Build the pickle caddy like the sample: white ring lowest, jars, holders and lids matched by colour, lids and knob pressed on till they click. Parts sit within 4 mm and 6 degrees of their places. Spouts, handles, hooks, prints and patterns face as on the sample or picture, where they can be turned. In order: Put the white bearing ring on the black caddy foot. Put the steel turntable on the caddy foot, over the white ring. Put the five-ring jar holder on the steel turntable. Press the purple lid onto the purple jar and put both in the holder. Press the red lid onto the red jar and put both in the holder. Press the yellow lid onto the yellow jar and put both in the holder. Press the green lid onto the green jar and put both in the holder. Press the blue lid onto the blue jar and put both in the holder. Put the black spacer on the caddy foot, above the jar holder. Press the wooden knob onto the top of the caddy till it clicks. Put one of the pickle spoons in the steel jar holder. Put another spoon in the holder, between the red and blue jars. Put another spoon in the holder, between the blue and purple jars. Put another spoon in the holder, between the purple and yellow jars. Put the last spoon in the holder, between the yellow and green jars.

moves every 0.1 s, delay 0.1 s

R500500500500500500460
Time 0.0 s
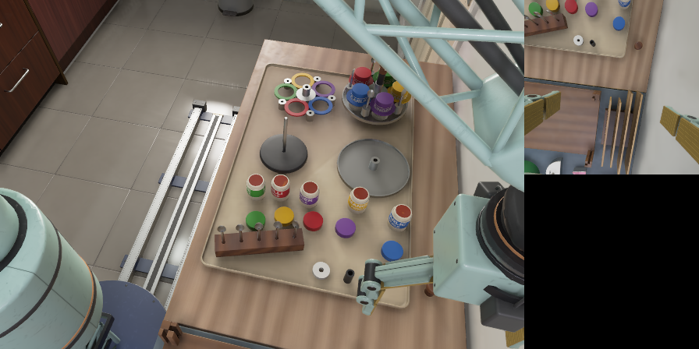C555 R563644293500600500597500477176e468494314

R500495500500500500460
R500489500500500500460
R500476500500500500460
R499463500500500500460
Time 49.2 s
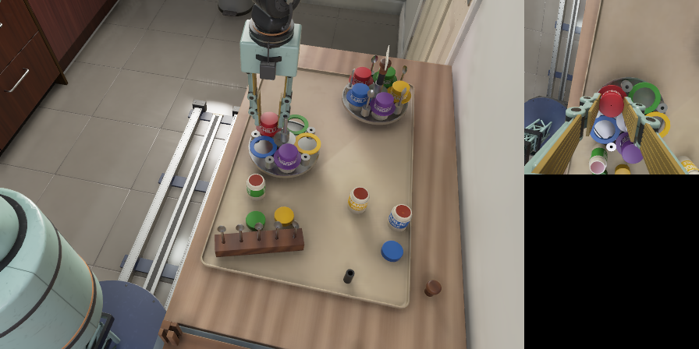C555 R508689431500600500599500487044e461502397

hold
hold
R500501500500500500510
hold
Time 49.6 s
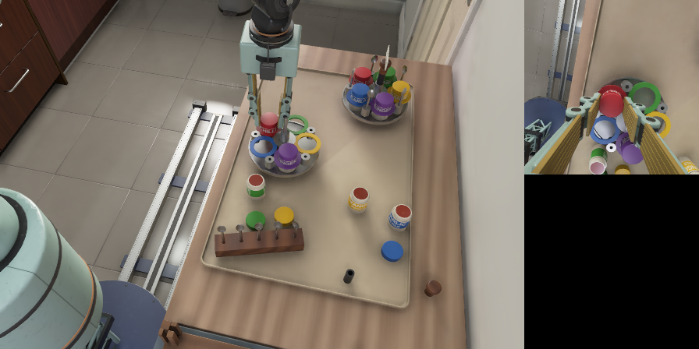C555 R508689431500600500599500487044e461502397

hold
hold
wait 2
R500499500
R500495500
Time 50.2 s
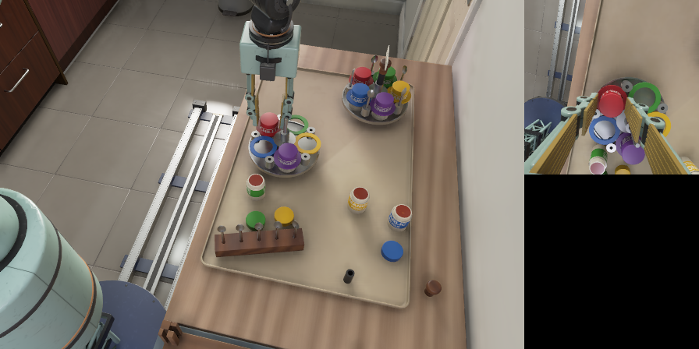C555 R508689431500600500599500487054e461502397

R500489500
R500477500
R500465500500500500503
R500457499
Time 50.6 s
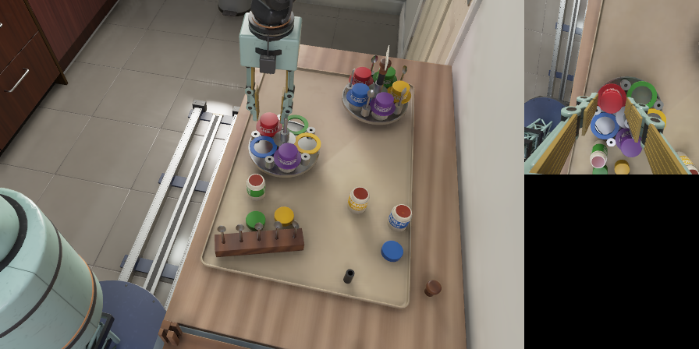C555 R508683431500600500599500487054e458499395

R500458498
R502469490
R503482479499501501500
R505497465499504501500
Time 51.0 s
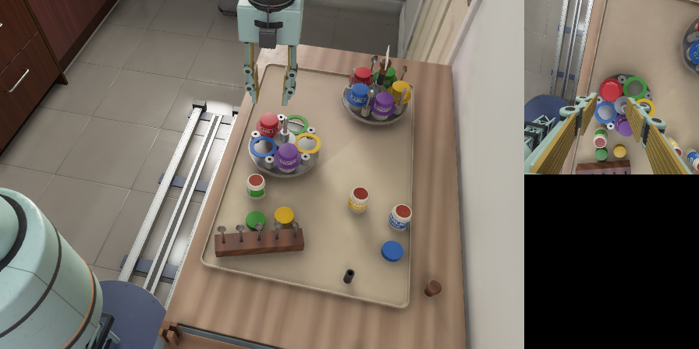C555 R509667428501600500599499487057e449490388

R506508454500508501500
R508517450500510500500
R508522450499511500500
R507524452499511500500
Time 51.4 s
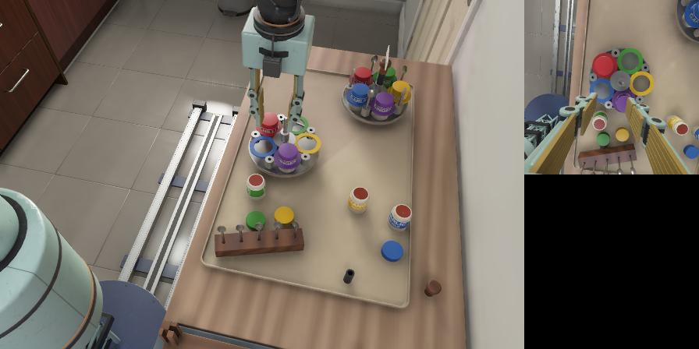C555 R512671409500600501597500475057e452488379

R507525452498511500500
R507525451498511500500
R507525452498511499500
R507525454498509499500
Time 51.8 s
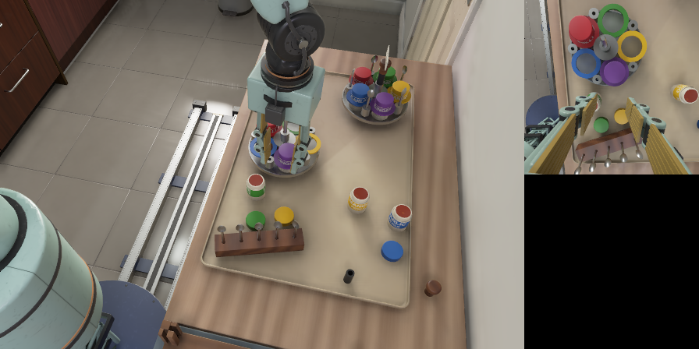C555 R514681389499600501592501460057e462492370

R506522459498506499500
R504519469
R502514481499501499500
R501508493
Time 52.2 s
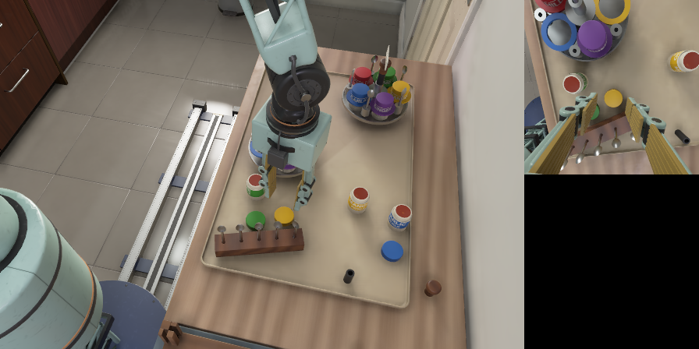C555 R516690373500600501588501453057e471497361

R501503498498500500500
hold
hold
R500507500
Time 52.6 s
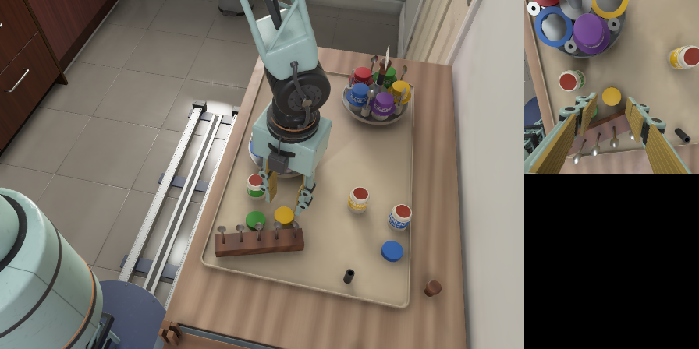C555 R517692372500600500588500453057e473498361

R500516500
R500528500
R500533500
R500529500
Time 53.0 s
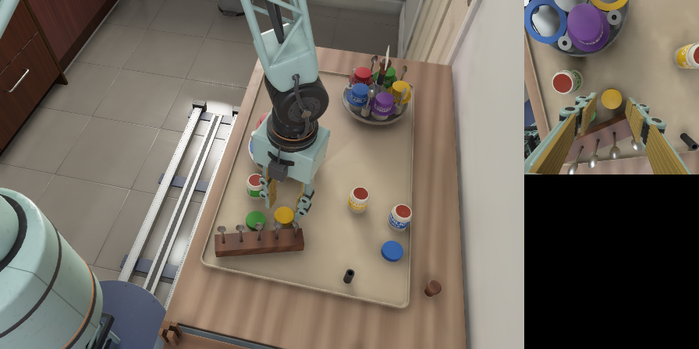C555 R517698372499600500588500453057e478503363

R500519500
R499508500
hold
hold
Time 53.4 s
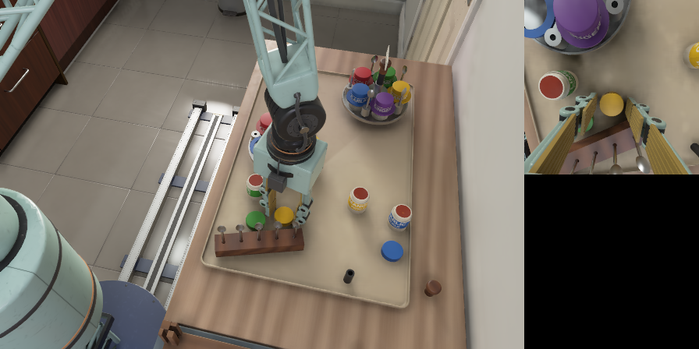C555 R517707372499600500588500453057e485509364

R500499500500500499478
hold
R500500500500500500500
hold
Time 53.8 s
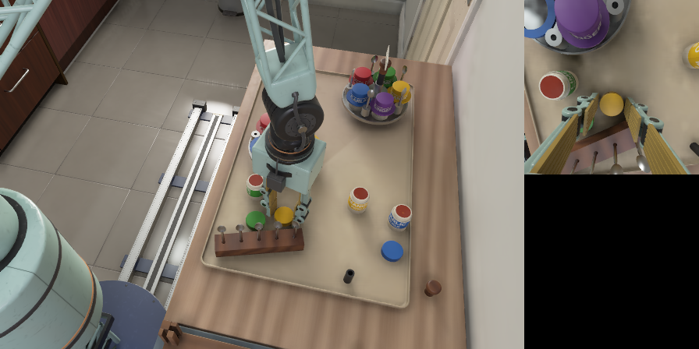C555 R517707373500600500588499453046e484509364

hold
hold
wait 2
R501493500
R504486500500501500500
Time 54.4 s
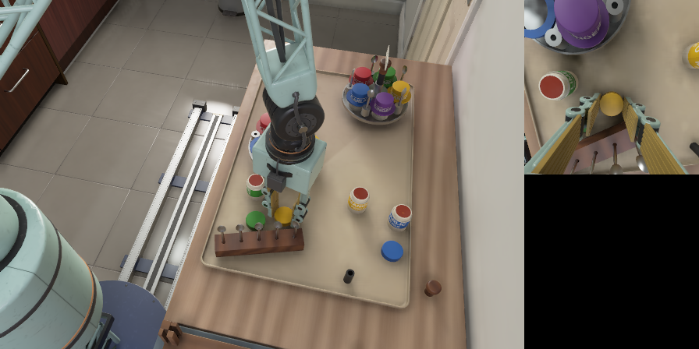C555 R517707373500600500588500453044e484509364

R516479502500504500500
R530477506500507500500
R543476508500512501500
R551478510500517500500
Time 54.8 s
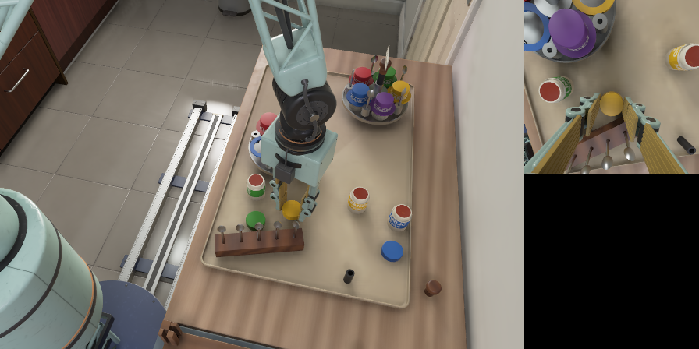C555 R523699373500600500585500448044e480505363

R555481510500519500500
R554483510500519499500
R553487510500517498500
R547493509501513497500
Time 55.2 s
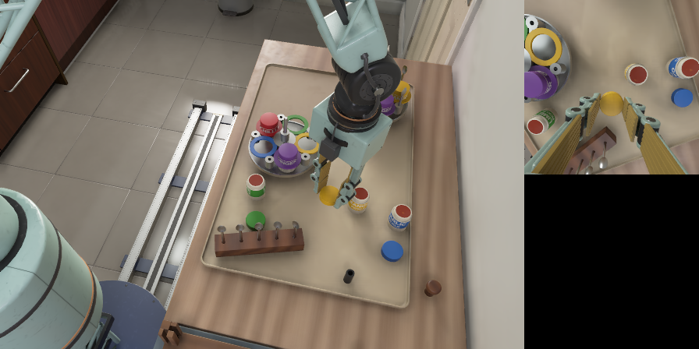C555 R545690377498600499569501428044e483507362

R534501507501507497500
R520506504
R509506502500501498500
hold
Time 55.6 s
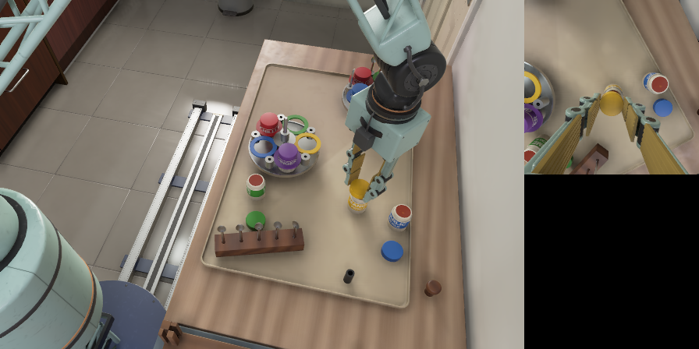C555 R559689380498600500560501420044e488513363

R499500500
hold
hold
hold
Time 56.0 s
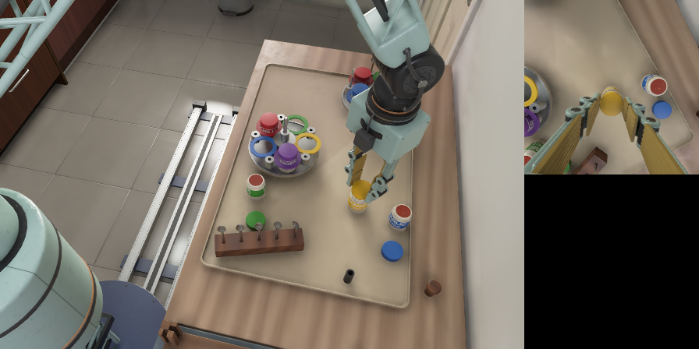C555 R560690380500600500560500420044e489513363

R501504501
R501507501
R500510500
R500511500
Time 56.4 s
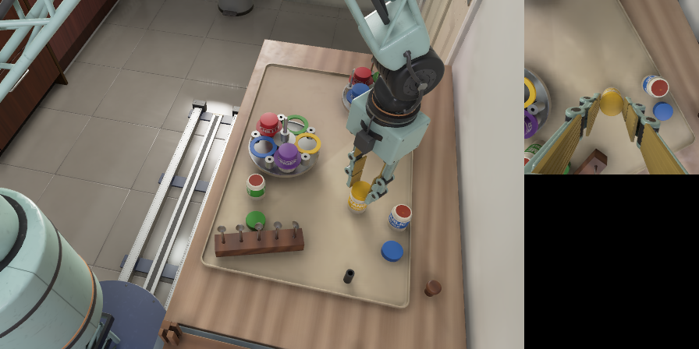C555 R560692380500600500560500420044e490514363

R500514500
R500515500
R499515500
R499519500
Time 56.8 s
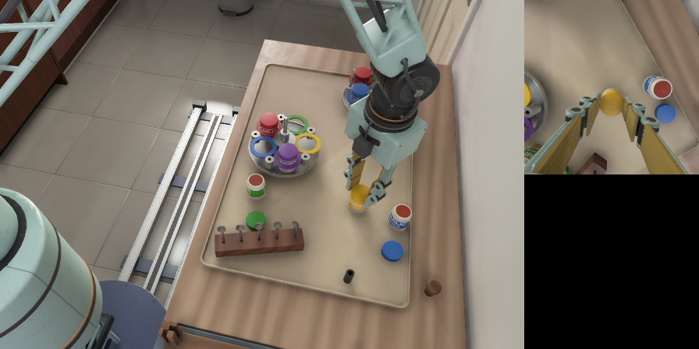C555 R560695380500600500560500420044e491516364

R499520500
hold
hold
hold
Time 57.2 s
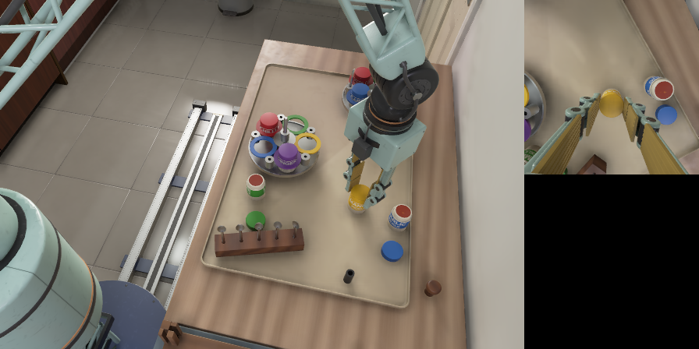C555 R560696380500600500560500420045e492517364

hold
R499510500500500500500
R499506500
R499498500
R499490500
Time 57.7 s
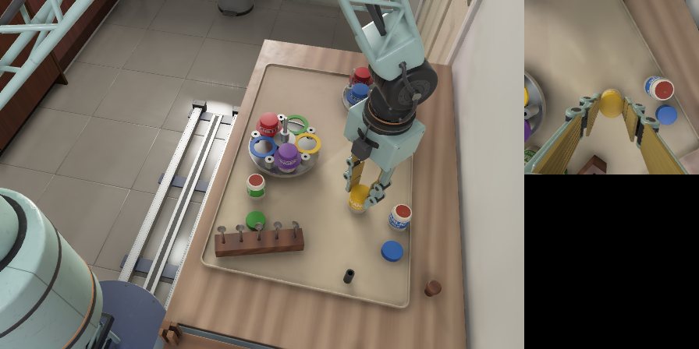C555 R560696380500600500560500420044e492517364

R500486500
R500488500
R500495500
R500497500
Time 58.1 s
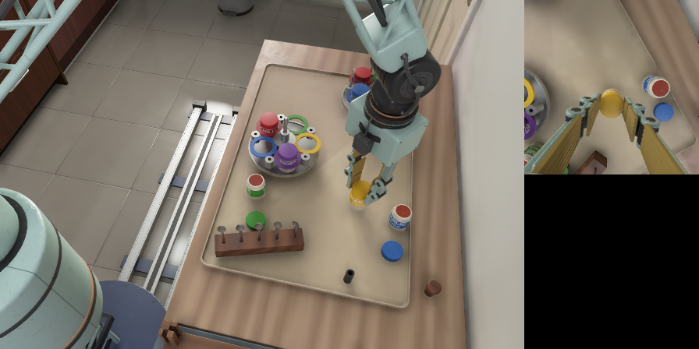C555 R560692380500600500560500420044e490514364

hold
hold
R500494500
R499488501
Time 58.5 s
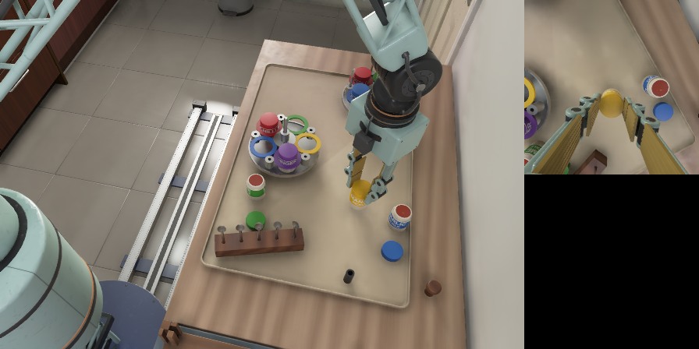C555 R560692380500600500560500420044e490514364

R494481507
R489479514500501500500
R480479525
R474482533500502501500
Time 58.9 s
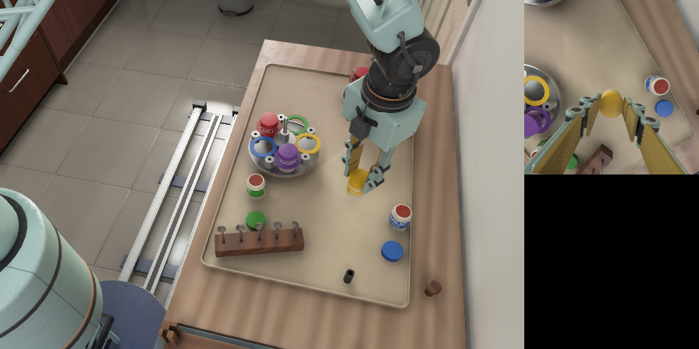C555 R557684384501600500559500419044e485509364

R470484538500503501500
R469487539500503501500
R469489539501503501500
R470491539501503502500
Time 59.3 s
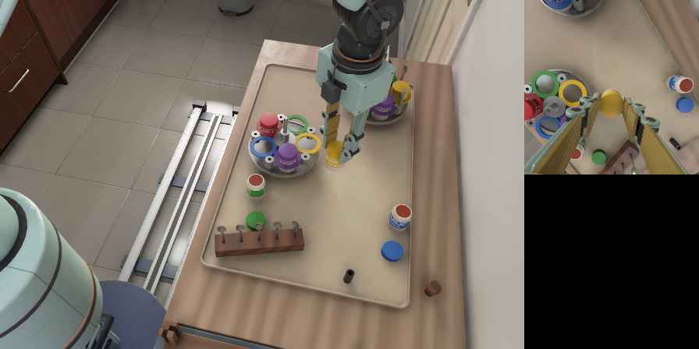C555 R545678400501600499556498417044e475503373

R472494536501502502500
R475499532
R483504521
R491507511
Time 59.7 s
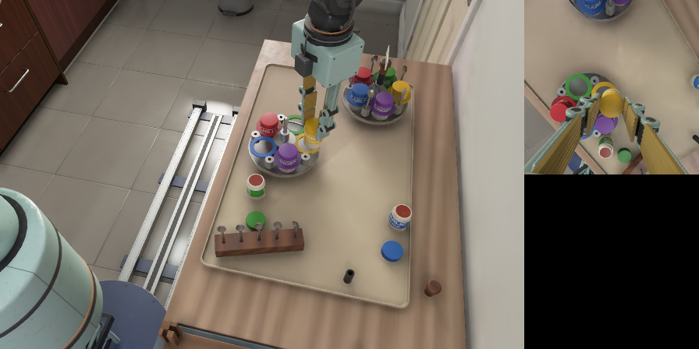C555 R533676415501600499554499416044e467500382

R497505504
hold
hold
hold
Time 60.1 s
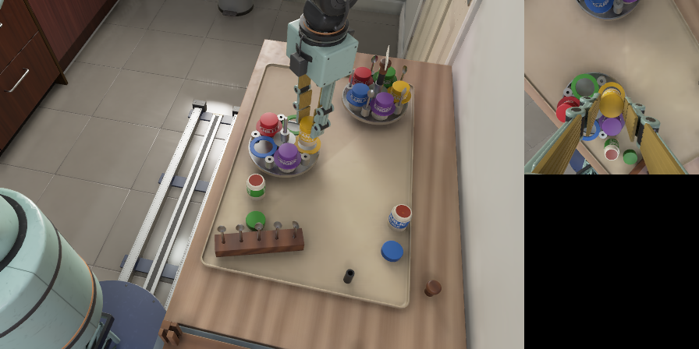C555 R532678417500600500554500416044e467500384

R500504500500501500500
R500508501
R501512501
R500512500
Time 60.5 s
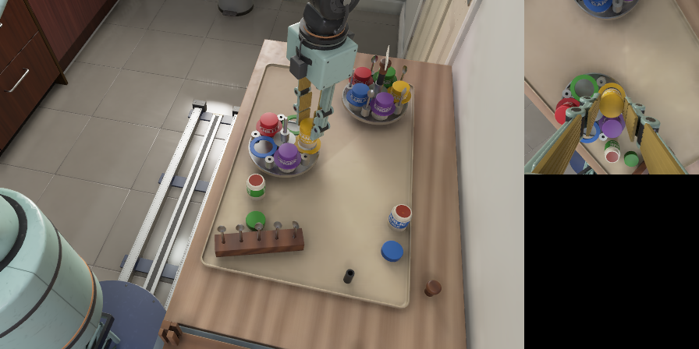C555 R532680417500600500553500415044e468501384

R500515500
R500518500
R500517500
R500511500
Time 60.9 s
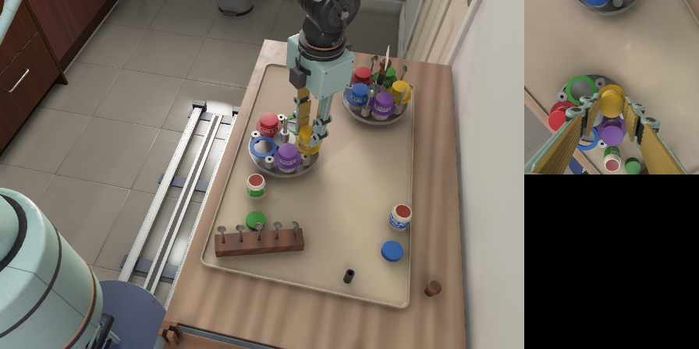C555 R532688417500600500553500415044e472505386

R500504500
hold
hold
hold
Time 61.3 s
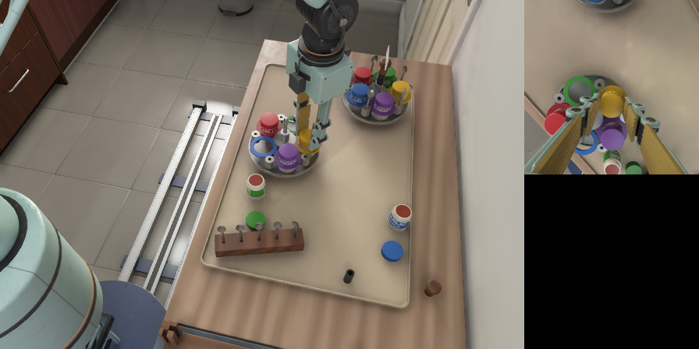C555 R532689417500600500553500415044e474507387

R500500500500500500510
hold
hold
hold
hold
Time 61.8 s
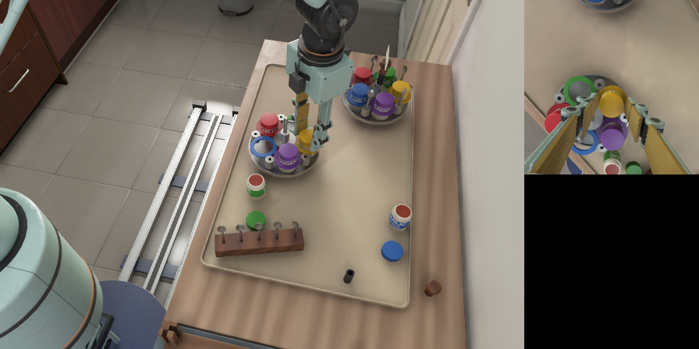C555 R532689417500600500553500415054e473507387

hold
R500499500
R500494500
R500487500
R500475499
R500466497500500500503
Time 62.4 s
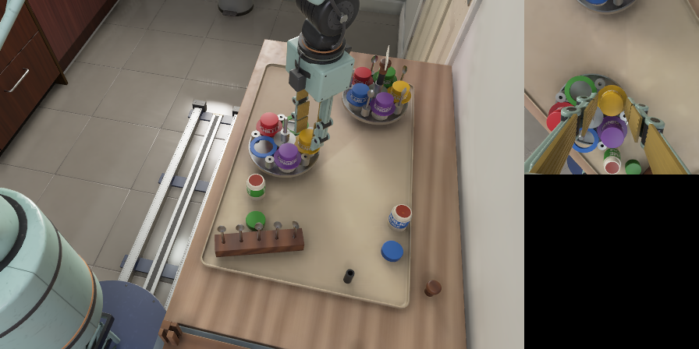C555 R532688417500600500553500415054e472505386

R499469487500498500500
R499480474500495500500
R497493463499489501500
R492501458499484501500
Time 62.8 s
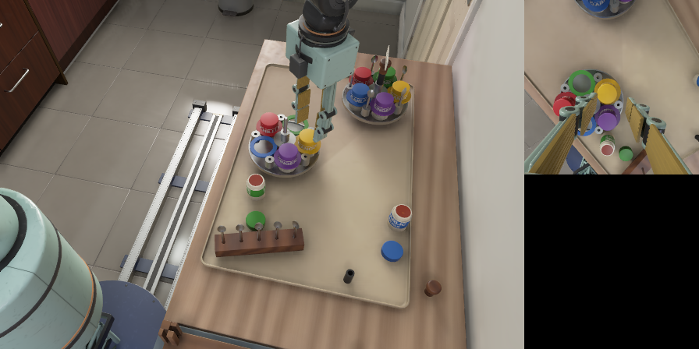C555 R532675411501600501556500417057e465498380

R489507459499481500500
R486509462499480500500
R483511466499480500500
R481513468499481501500
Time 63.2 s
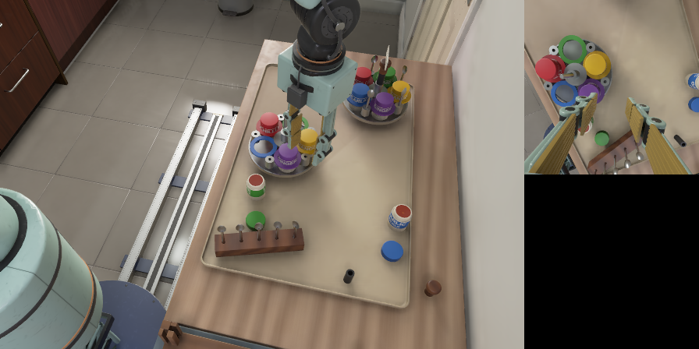C555 R528676396501600501573500432057e465494370

R478513469499481501500
R476513471499480500500
R473513473498480500500
R471513475498481501500
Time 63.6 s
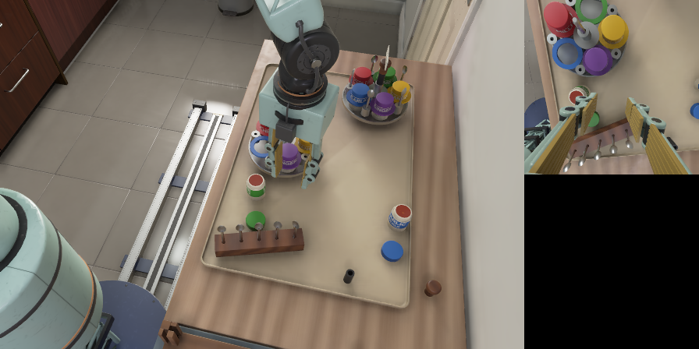C555 R519682381501600501591500459057e466493364

R466515477499484501500
R464515479499487501500
R471514485499492500500
R482511493
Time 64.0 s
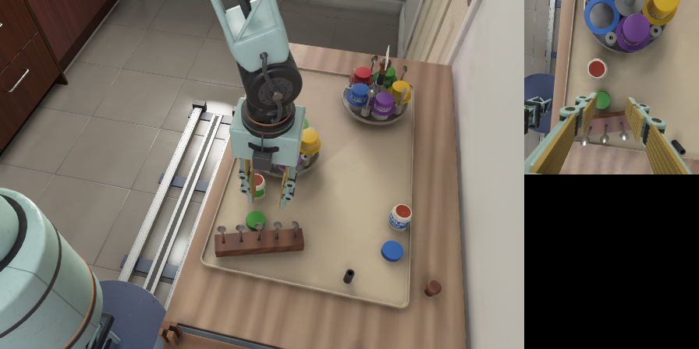C555 R507688372500600501598500480057e466493360

R492507497499499501500
hold
hold
hold
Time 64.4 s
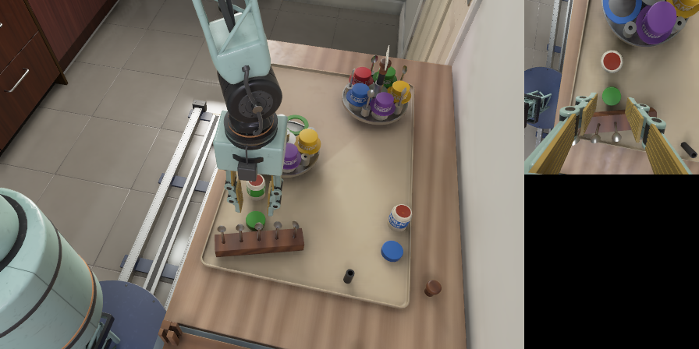C555 R500692369501600500599499486057e467494361

R500507501
R500516501
R501528500
R501533500
